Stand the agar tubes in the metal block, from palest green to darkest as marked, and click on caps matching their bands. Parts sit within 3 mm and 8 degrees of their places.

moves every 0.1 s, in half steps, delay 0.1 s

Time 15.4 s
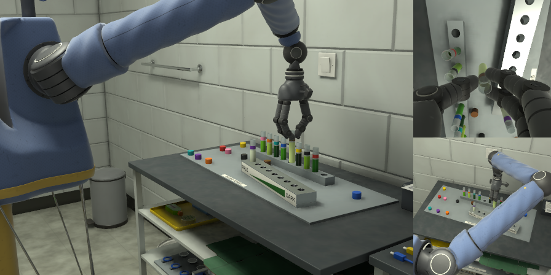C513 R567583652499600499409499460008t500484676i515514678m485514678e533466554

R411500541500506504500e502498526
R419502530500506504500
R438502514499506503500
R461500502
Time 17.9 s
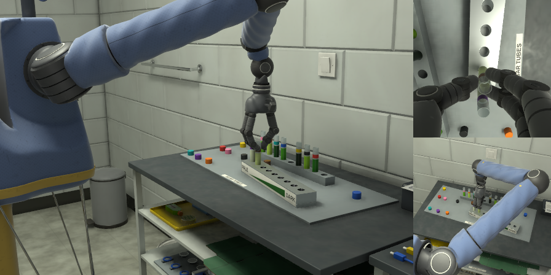C513 R543595664496600499406496466008t500484676i515514678m485514678e537471563

Rt500499500i500501500m500501500
R497494499t500498500i500502500m500502500
R496488500t500497500i500504500m500503500
R496480502t500496500i500504500m500504500
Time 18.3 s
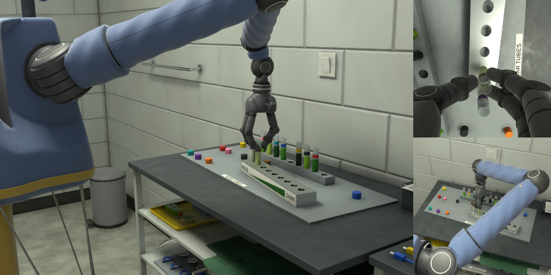C513 R543594664496600499406496466011t500482676i515516678m485516678e536471562

R498468501t500491500i500511500m500510500
R498456505i500509500
R504454525499498498500
R512462550499494498500e495478547
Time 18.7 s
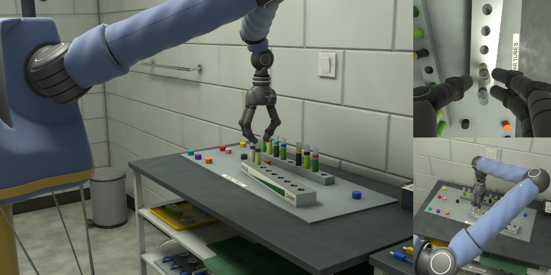C513 R543587665496600499406496466029t500474676i515525678m485525678e535468562

R520476575499492498500e497484573
R526488590501494497500e500496588
R529496595501494497500e500504592
R527500592501494497500e499508590
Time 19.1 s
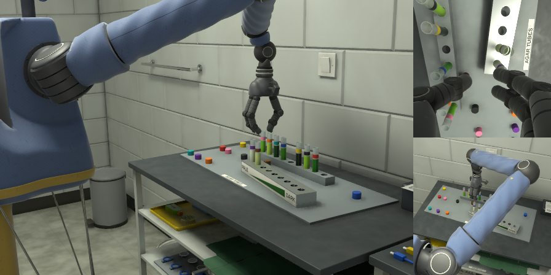C513 R549583682497600499408497461031t500473676i515526678m485526678e534464577

R527506592503494496500e497514591
R526512590503494496500
R523514580503494496500
R519516567503494496500
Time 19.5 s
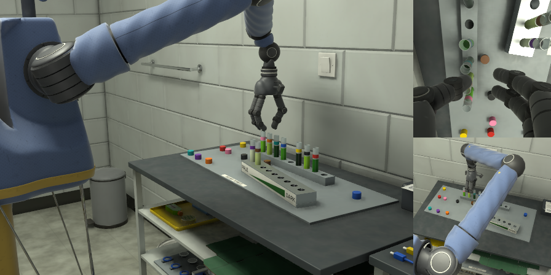C513 R555585702498600499410498457031t500473676i515526678m485526678e533466597

R512512546503494496500
R506508529
R502504513
R497500504501500497500
